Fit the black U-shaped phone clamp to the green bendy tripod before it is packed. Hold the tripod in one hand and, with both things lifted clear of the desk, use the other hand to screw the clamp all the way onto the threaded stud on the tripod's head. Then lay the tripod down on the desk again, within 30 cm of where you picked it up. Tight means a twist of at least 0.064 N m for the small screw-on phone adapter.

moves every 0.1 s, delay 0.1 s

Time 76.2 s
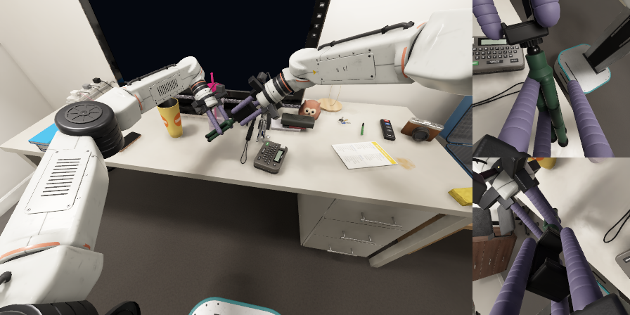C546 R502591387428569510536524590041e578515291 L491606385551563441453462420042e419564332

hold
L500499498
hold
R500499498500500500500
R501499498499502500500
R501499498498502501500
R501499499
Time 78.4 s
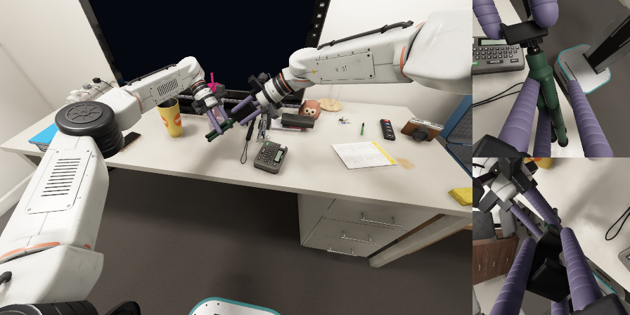C546 R502591387428569510539528588041e577515291 L491606385551563441453462420042e419564332

R501498498498503501500
hold
hold
R501498499499501500500
R501498499498502501500
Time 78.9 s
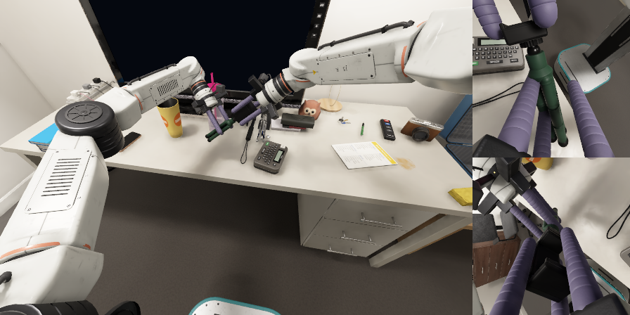C546 R502591387428569511541530586041e577514291 L491606385550563441453462420042e419564332

hold
hold
R501498499498501500500
R501498499497502500500
R500499499498503501500
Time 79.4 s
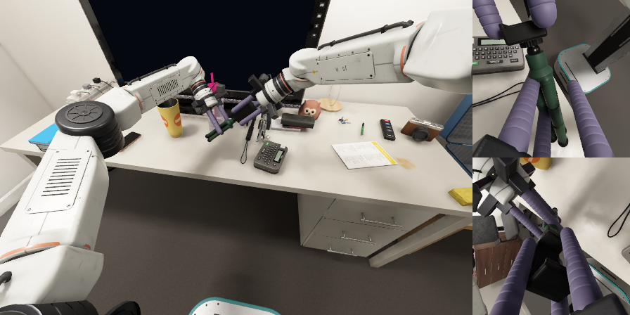C546 R502591387428569510543533584041e576514291 L491606385551563441453462420042e419564332

R501499498498503501500
R501498498497503501500
R501498499
R501499499501499500500
hold
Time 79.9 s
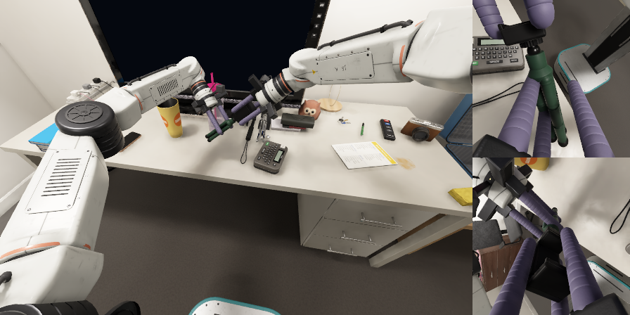C546 R502591387428569510546536581041e576514291 L491606385551563441453462420042e419564332

hold
hold
hold
R501499498499501500500
R501499498498502500500
R501499499498502500500
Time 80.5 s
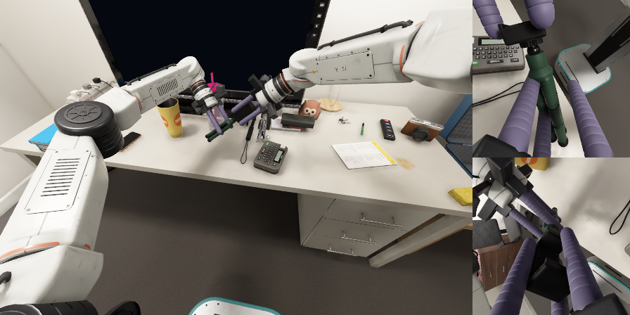C546 R502591387428569511546536581041e576514291 L491606385550563441453462420042e419564332

hold
hold
R501499498499502500500
R501499498498502501500
hold
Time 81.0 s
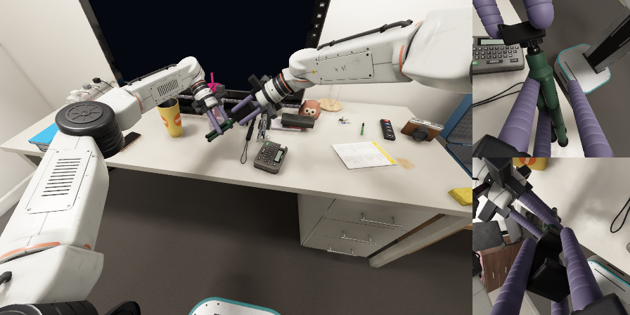C546 R502591387428568511548538579041e576514291 L491606385550563441453462420042e420564332

R501498499499501500500
hold
hold
R501499499498502500500
R501499499497503501500
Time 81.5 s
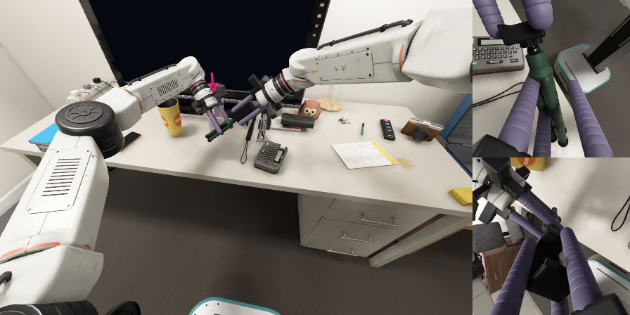C546 R502591387428569511549539578041e576514291 L491606385550563441453462420042e420564332

hold
R501499499499501500500
hold
hold
R501499498499501500500
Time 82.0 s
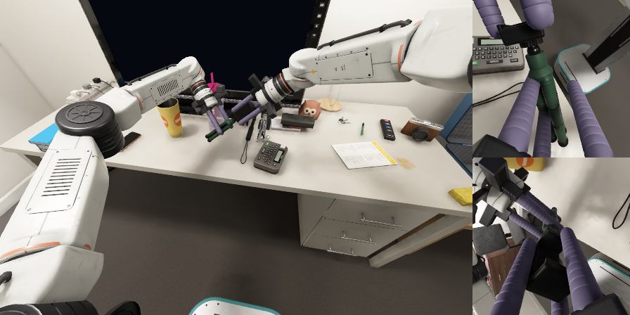C546 R502591387428569510550541576041e576514291 L491606385550563441453462420042e420564332

R501499498498502500500
R501498499497503501500
R500498499497503501500
R500499499497503500500
R501499499497503500500
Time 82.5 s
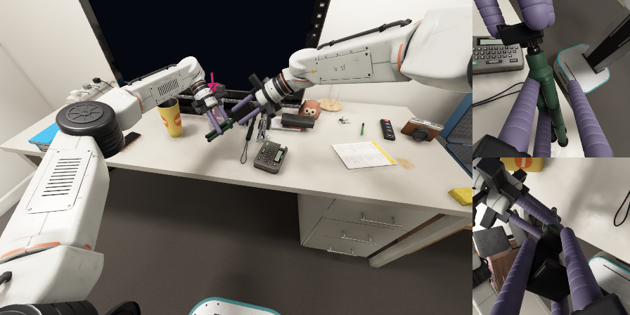C546 R502591387428569510553545572041e575513291 L491606385550562440453462421042e420564332

R501499499498502501500
R501498499498502501500
hold
hold
R500499499499502501500
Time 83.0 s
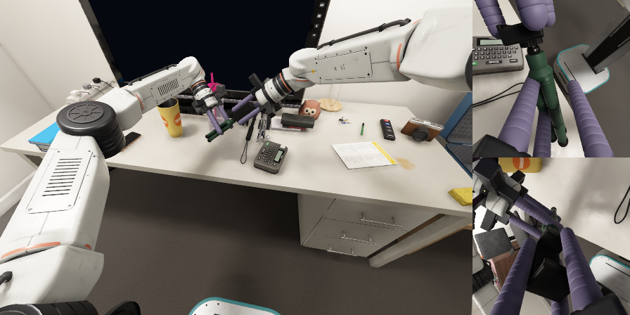C546 R502591387428569510554546570040e575513291 L491606385550563440453462420042e420564332

R500499499498502501500
R501498499498503501500
R501498499497503501500
R500498499497503501500
R500499499497503501500
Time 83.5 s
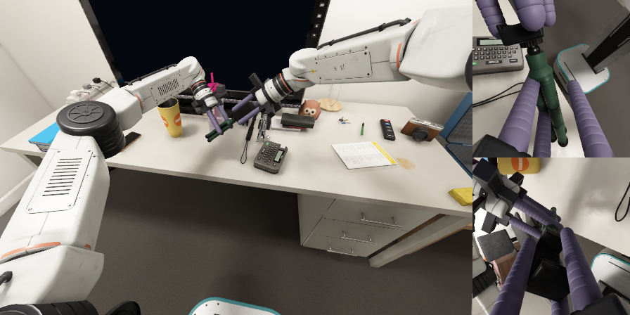C546 R502591387428569510556549567040e574513291 L491606385550562440453462421042e420564332

R500499499497504501500
R501499499497504501500
hold
R501498499498502501500
hold
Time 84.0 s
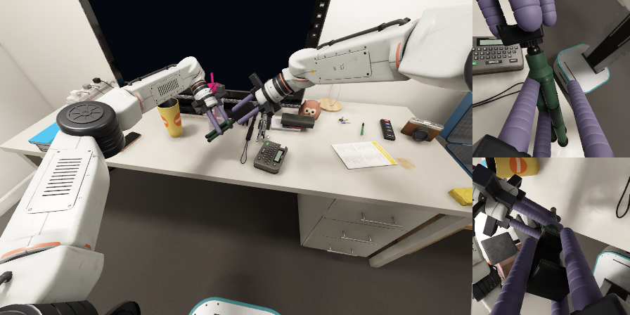C546 R502591387428569511558552563040e574513290 L491606385550562440453462421042e420564332

hold
R501499498500500500500 L501499498500500500500
hold
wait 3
R500499499499501500500
R500499499497502501500
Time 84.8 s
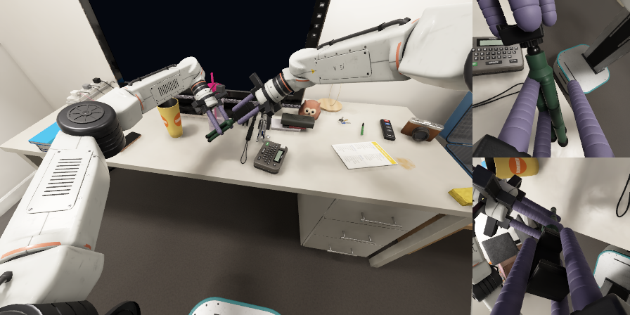C546 R502591387428569511559552562040e574513290 L491606385550562440452462421042e420564332

R501499499
R501499499499502501500
hold
hold
R500498499499501500527
